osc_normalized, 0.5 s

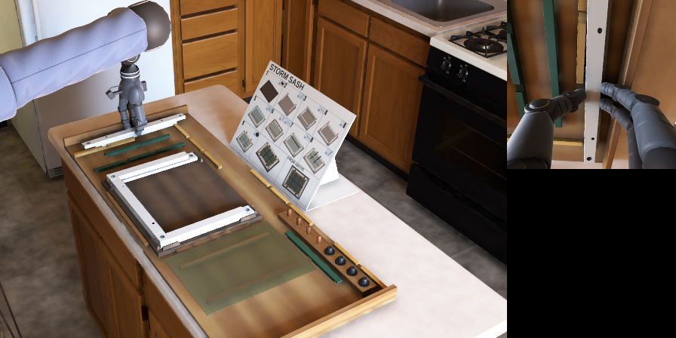R 738 300 42, 0 0 -100, 2 100 0, 21, tips 0 -20 176, 15 24 179, -15 25 177. Base. Camera -60 -1521 1150, 48 69 -54, 82 -57 1

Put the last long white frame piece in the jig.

[0.002, -0.003, 0.056, 0.000, 0.000, 0.000, 0.92, 0.000, 0.000, 0.000, 0.000, -0.008, -0.008, 0.000, 0.000, 0.000, 0.000, 0.000, 0.000]
